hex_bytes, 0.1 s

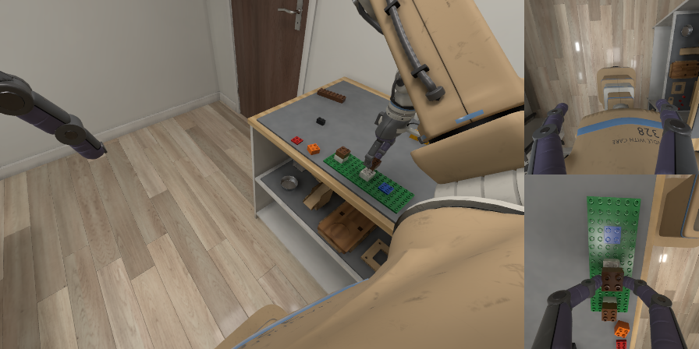R 315 426 438, 0 100 0, -78 0 -62, 24, tips 0 -20 145, 0 21 146. L -198 112 88, 0 100 0, 79 0 62, 126, tips 0 75 146, 0 -74 147. Base. Head -38 48. Camera 511, 0 74 67, 100 0 0

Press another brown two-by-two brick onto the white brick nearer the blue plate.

800800800800800800EC7800800800800800800800800800800800800000800800800800800800800800800800800
